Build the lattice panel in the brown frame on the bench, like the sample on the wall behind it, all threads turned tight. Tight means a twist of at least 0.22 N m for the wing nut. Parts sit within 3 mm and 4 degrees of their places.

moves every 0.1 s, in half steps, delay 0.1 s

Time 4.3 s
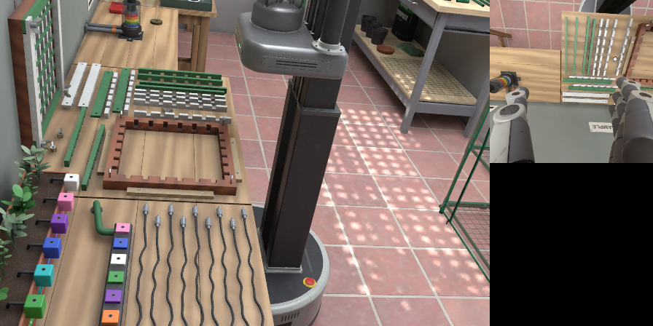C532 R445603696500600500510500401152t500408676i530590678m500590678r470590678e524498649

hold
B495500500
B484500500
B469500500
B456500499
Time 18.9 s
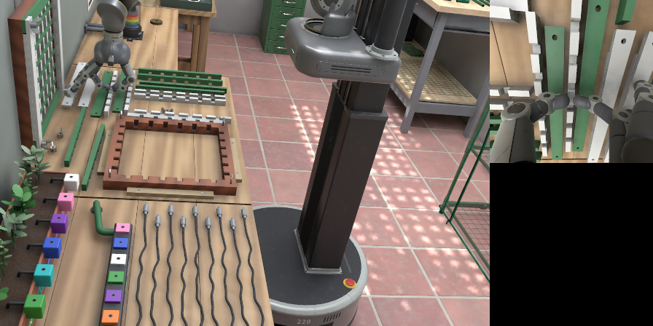C532 R413698649497600500401497489005t500485658i530613666m500513660r470613667e485559648

hold
R500496500i500494504r500497502
R503482497501502502500r500496502
R511462489501508502500
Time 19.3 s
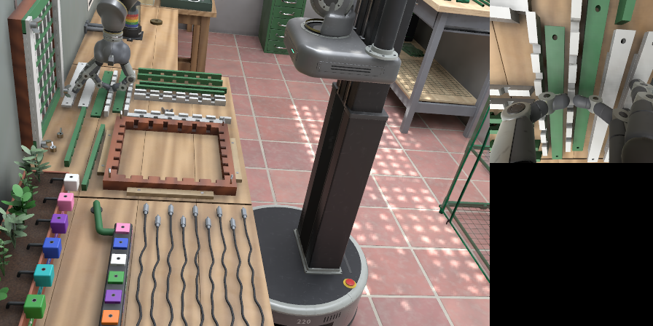C532 R413698649497600500401497490005t500485658i530608670m500513660r470608669e485558648

R528438468500522500500
R546426446500536500500e533416464
R562442427500548500500e535420446
R573466416499556498500
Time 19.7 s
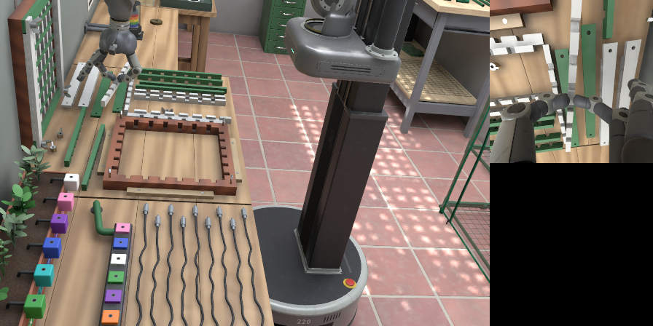C532 R421684640495600501401495511005t500485658i530607670m500513660r470605671e490545643

R576486413499558498500
R578496412500560500500
R578500412500560500500
R576500413500558500500
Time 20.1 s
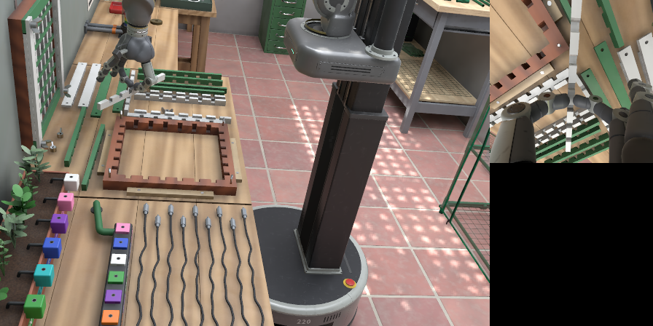C532 R438681621496600502416495554005t500485658i530607671m500513660r470605671e497532625

R576502413499558498500
R576502413499560498500
R576504413502560499500
R576510415502558499500
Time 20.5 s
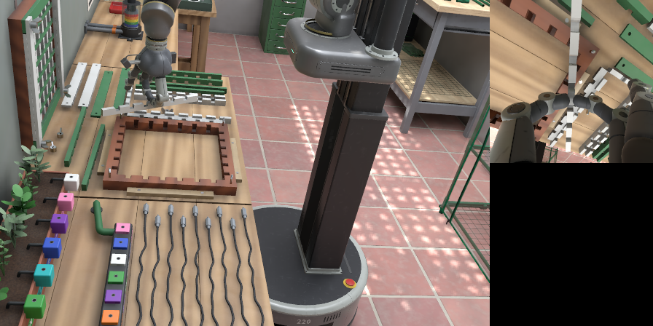C532 R455682601497600504449495586005t500485658i530607671m500513660r470605671e504527606

R570528421500552500500
R558544433500546500500
R540542454499530498500
R521530477499514498500
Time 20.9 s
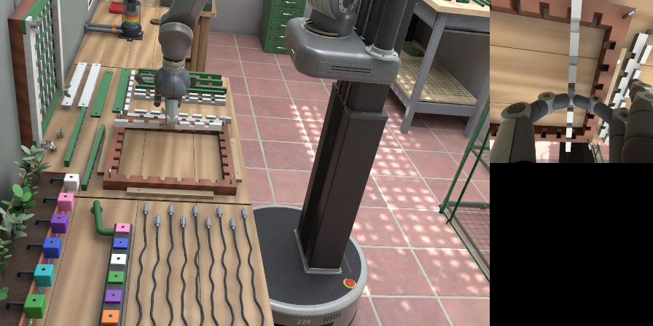C532 R470689585499600505485495599005t500485658i530607671m500513660r470605671e510529587

R508514493500506500500
R501504497
hold
hold
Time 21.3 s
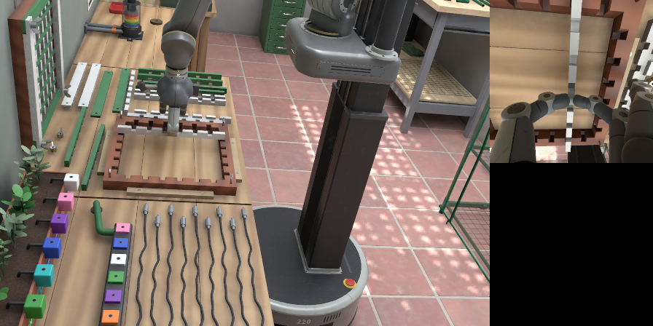C532 R471692583499600506489494599005t500485658i530607671m500513660r470605671e510531583

R503504503497500499500
R507508502496500500500
R504510500
R500506500
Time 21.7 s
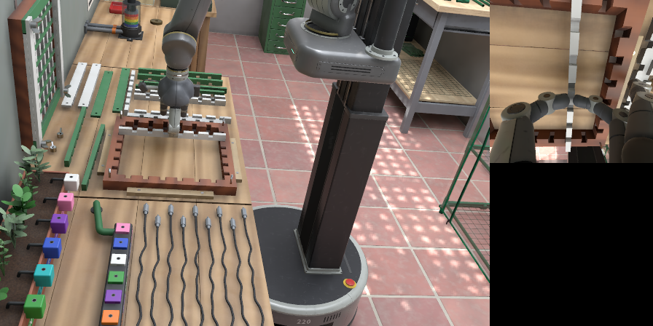C532 R472693583500600504489496599005t500485658i530607671m500513660r470605671e509532585

R496504500
R496504500
R498506501
R502508499
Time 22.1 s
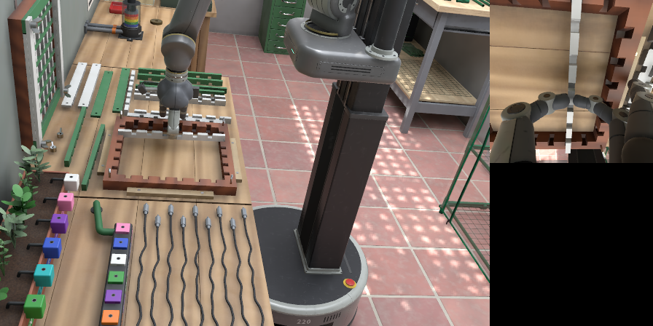C532 R472694583500600504489496599005t500485658i530607671m500513660r470605671e508533585

R502512499
R500514500
R500512500
R500512500
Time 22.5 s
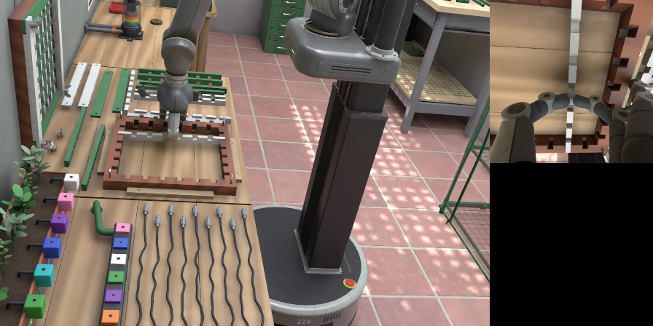C532 R472696583499600504489496599005t500485658i530608670m500513660r470607670e507535584

R500510500
hold
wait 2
R502502499t500501499i500498501m500498499r500498501
R502500499t500501500i500499500m500499500r500499500
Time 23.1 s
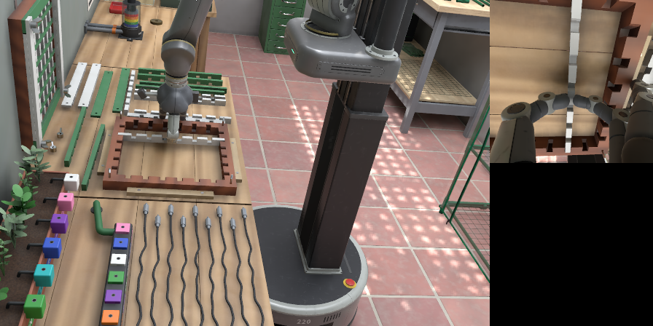C532 R472697583499600505489495599005t500485658i530610669m500513660r470609668e507536583

R502492499t500498500i500500501m500502500r500499500
R501482502t500497500m500503500r500500501
R500476517t500495500m500505500
R498474535500500500500i500506495r500507496
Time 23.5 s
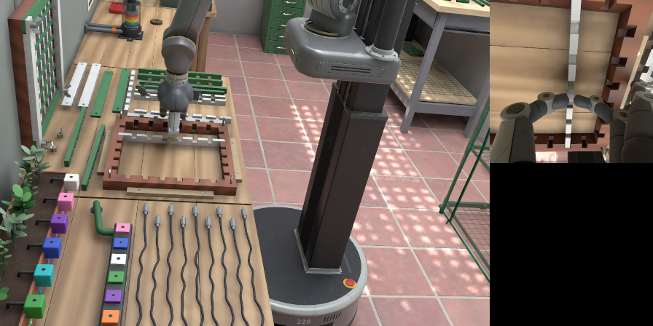C532 R472695583499600504489496599008t500483658i530610669m500515660r470610668e507534584

R499482565502500499500t500498500i500507494r500510492
R499490592504502499500i500509493r500512491
R499498610504500500500i500510492r500509493
R496500617504500500500i500508494r500506495
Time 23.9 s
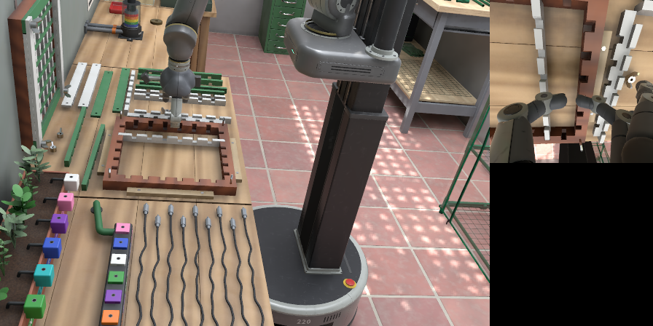C532 R472691600500600506490494599014t500480658i530618663m500518661r470621660e506530593

R499500618504500500500
R499500620507500502500i500503498r500502498
R499500620r500504496
R498502617504500500500
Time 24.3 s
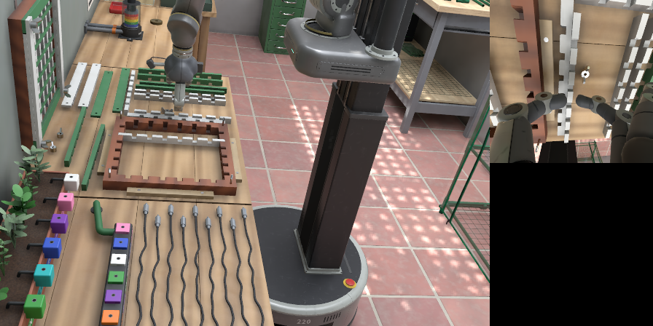C532 R471691627499600510489490599014t500480658i530625657m500518661r470621660e502529608

R498506612506500500500
R498512601506502500500
R498514572i500502498
R500512545503500501500
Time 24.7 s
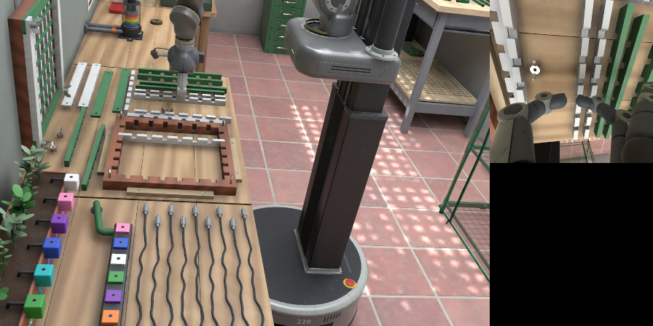C532 R471693650499599513490487599014t500480658i530623658m500518661r470622660e498531623

R502506521
hold
hold
hold
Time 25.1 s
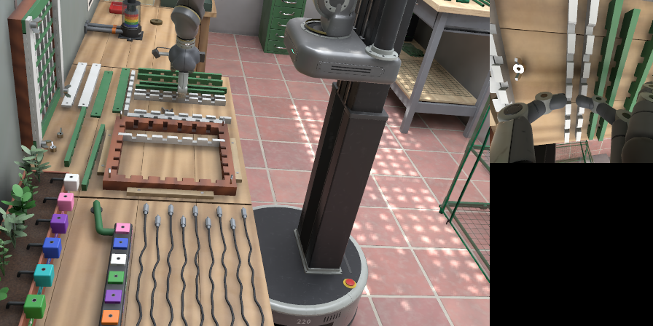C532 R471695654499599513490486599014t500480658i530623659m500518661r470622660e497532627

hold
R500504500
R498510501
R498520501
R500526500
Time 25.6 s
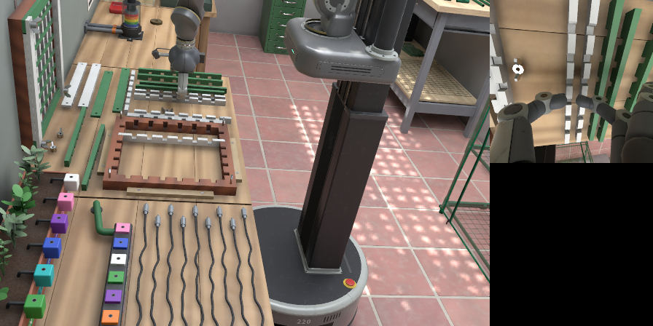C532 R471696654498599514490486599014t500480658i530623659m500518661r470622660e496533627

R501522497
R499514498
R500506500
hold
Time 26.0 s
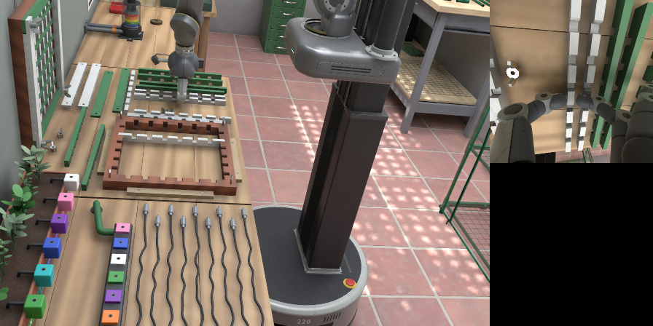C532 R471700654499599514490486599014t500480658i530623659m500518661r470622660e493537627

Rt500504500i500502498m500496500r500503497
Rt500505500m500495500
Rt500505500m500495500
Rt500504500m500495500
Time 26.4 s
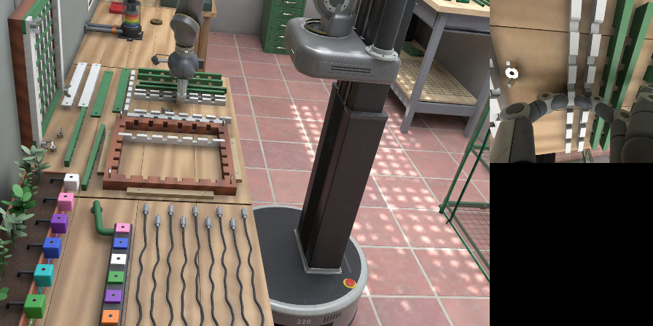C532 R471700654498599514490486599007t500483658i530622659m500514660r470621660e493537627

Rt500500499i500502498m500498499
Rt500501498i500499501m500496497r500501499
R500500500i500496503r500498502
R500494500t500503498i500495504m500495498r500496503
R500486500i500495504m500496499r500496503
Ri500494505
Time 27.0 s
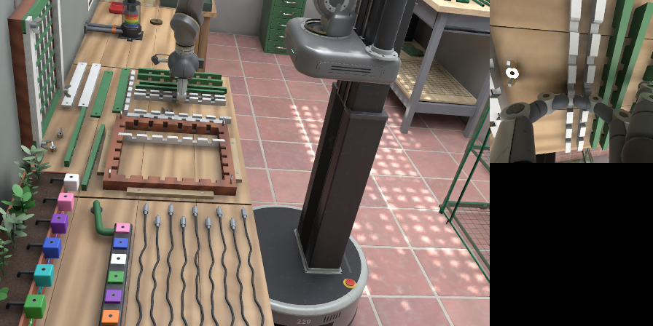C532 R471700654498599514490486599005t500484658i530618663m500512659r470618663e494536627

Rr500495504
R500500500i500497502r500495504
hold
R501496497i500501499r500500499
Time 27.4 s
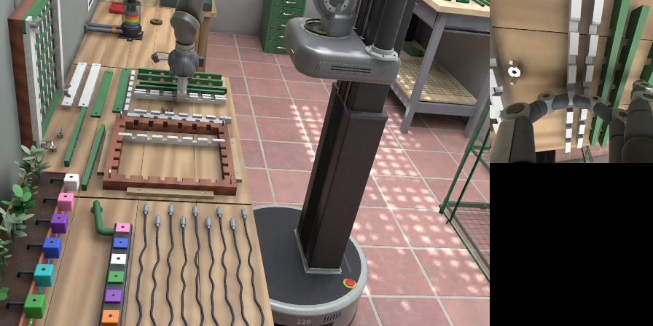C532 R470698654498599514490486599005t500484658i530613667m500512660r470613667e494535627

R500480483i500499501
R500460461i500497502e524466467
R500438429i500498501e543450438
R499426402i500501499e559444413
